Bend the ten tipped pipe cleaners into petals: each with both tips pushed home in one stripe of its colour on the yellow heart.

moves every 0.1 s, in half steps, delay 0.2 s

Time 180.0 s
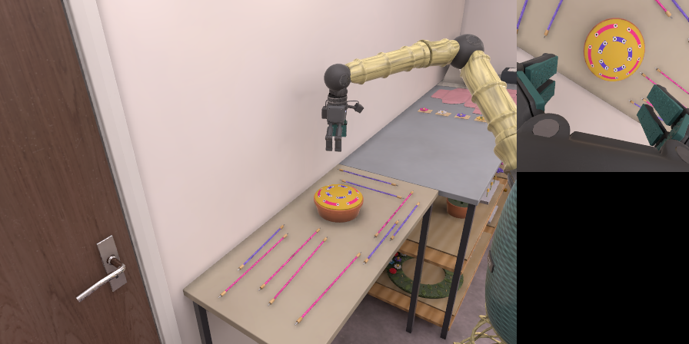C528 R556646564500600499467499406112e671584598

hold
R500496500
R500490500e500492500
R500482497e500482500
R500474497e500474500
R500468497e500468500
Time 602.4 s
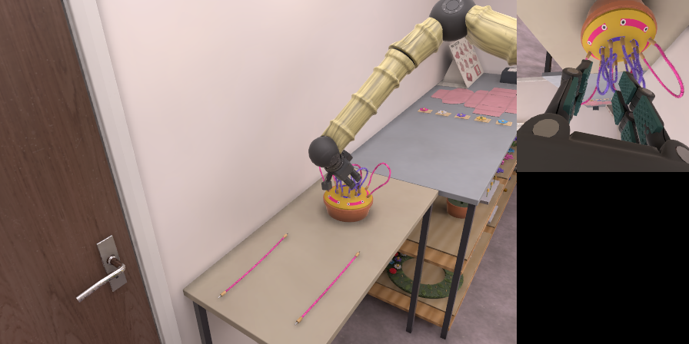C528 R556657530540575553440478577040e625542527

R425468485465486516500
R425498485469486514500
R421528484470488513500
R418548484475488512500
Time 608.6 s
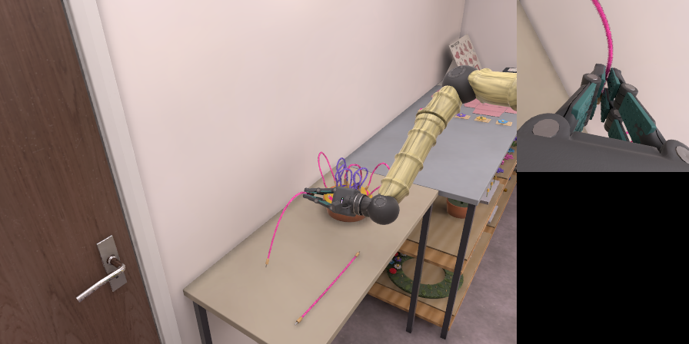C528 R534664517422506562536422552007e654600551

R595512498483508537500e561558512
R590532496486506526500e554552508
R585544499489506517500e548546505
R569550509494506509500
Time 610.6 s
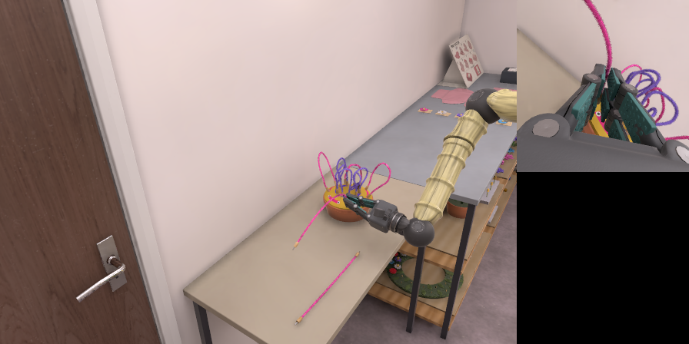C528 R562682525428492569562447558007e674618554

R469502534501500499500
R465504541
R469508540
R481510529
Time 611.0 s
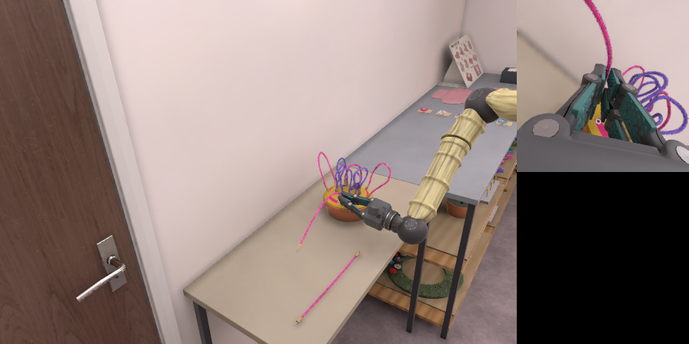C528 R556683533428492569562447558007e672617554

R493508516
R500506508
R501504504
R503506503
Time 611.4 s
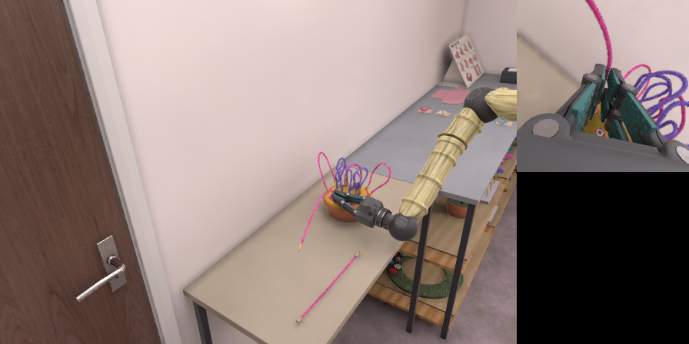C528 R554684536428492569562447558007e672617554

R504508501
R506510503499500499500
R506514506497502497500
R506516506
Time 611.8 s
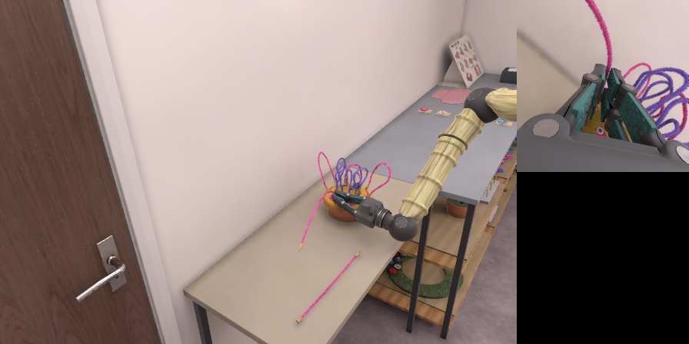C528 R554685536428491569562447558007e672617554

hold
hold
R501506501497500497500
R500498497
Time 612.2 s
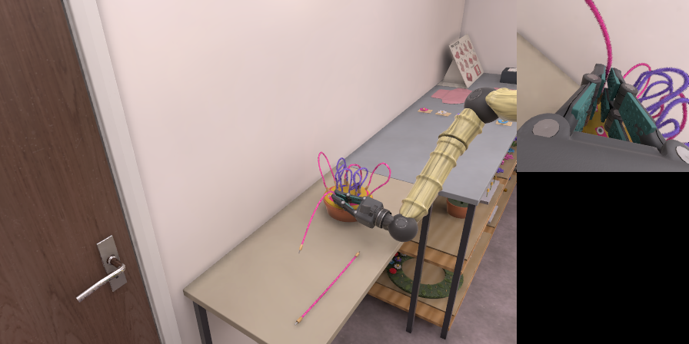C528 R554685536428491569562447558007e672617554

R499496496
R497494494
R499494496
R501496496
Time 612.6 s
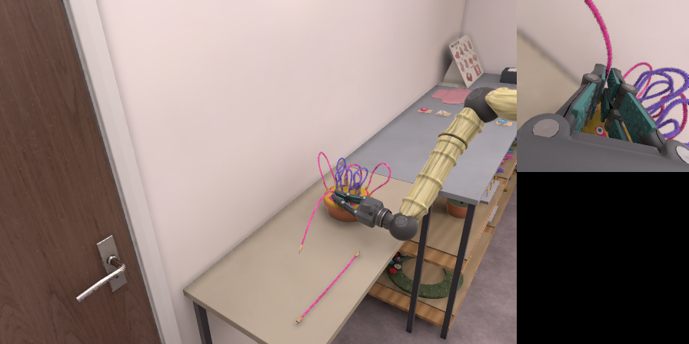C528 R554684536428493569561447558007e672617554

R501500499
R501504501
R503508503
R504508504
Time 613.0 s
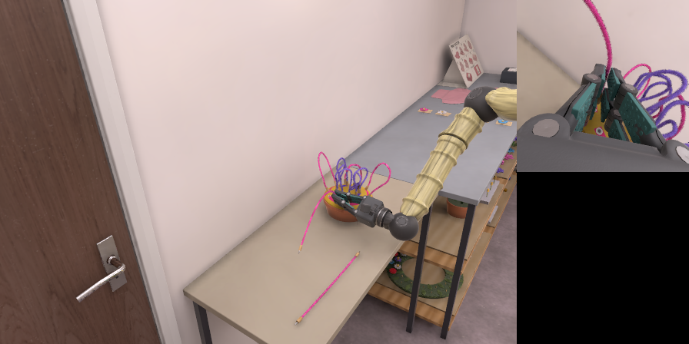C528 R554685536428493569561447558007e672617554

R504510504
R506510506499502499500
R504508504
hold
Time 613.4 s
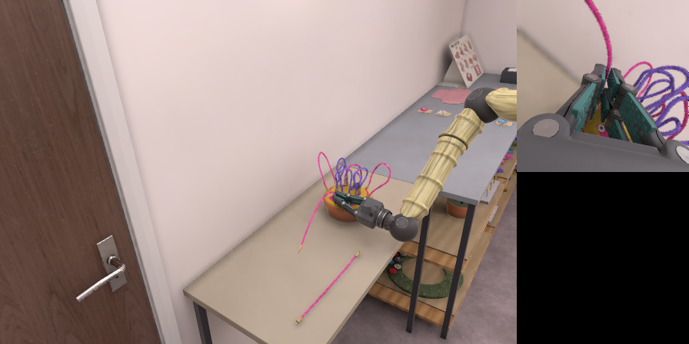C528 R555686536428492569561447558007e672617554

hold
R506514506497502497500
R509520508
R511524511497504494500
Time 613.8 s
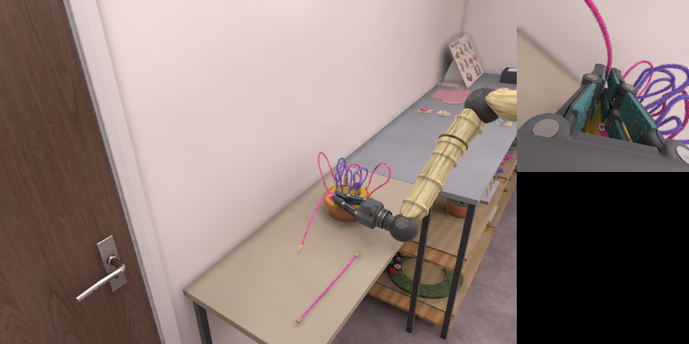C528 R555686537428493569562447559007e673617554

R513528513
R510524510
hold
hold
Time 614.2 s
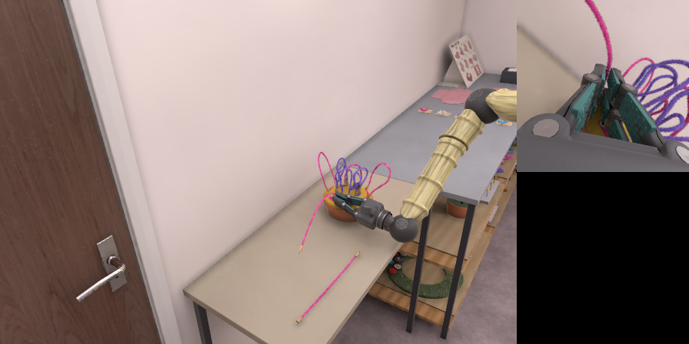C528 R555687537428493569562447558007e673618554

hold
R506510503
R503500500494504494529
R503498497
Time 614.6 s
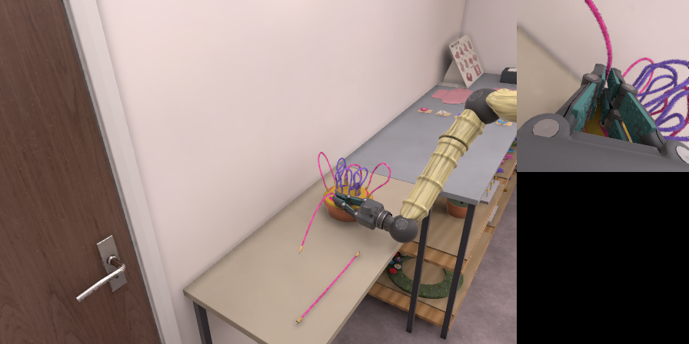C528 R555687537429493570561447558007e672618554

R503498497499502499500
hold
R501500496
R511500483501500496500
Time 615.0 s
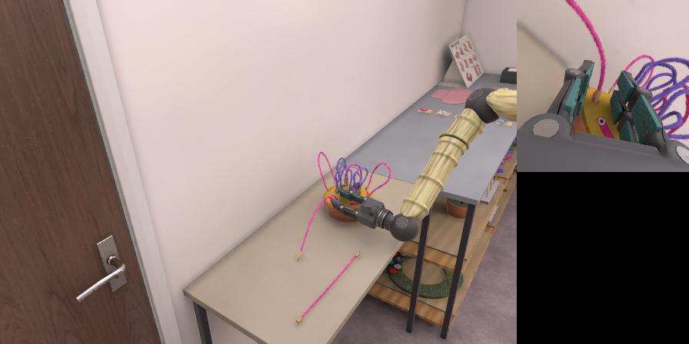C528 R556687537430496571562447558036e673618554

R525500469503500491510e510504501
R533498460505500483500
R532498450510500473523
R519492443515498462500
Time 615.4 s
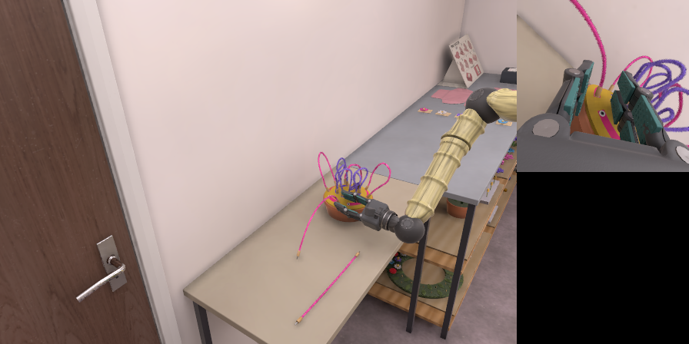C528 R561687531429500571557441557046e674617555

R506488439519496452500
R491482438521494445500
R480478438521492442500
R471476438521488442500
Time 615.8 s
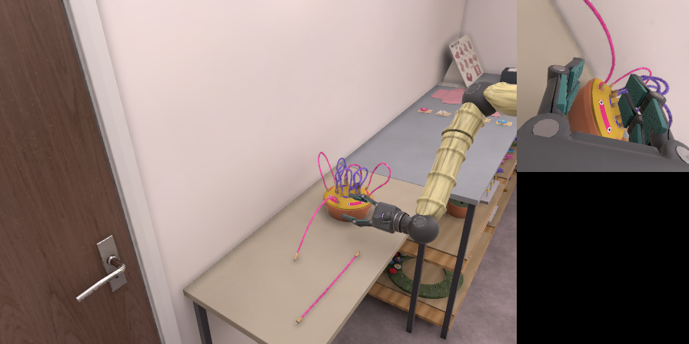C528 R562685518430515569531419549060e667609555

R467476440521484442500
R464480445518484445500
R463486450515482448500
R457496455515478448500
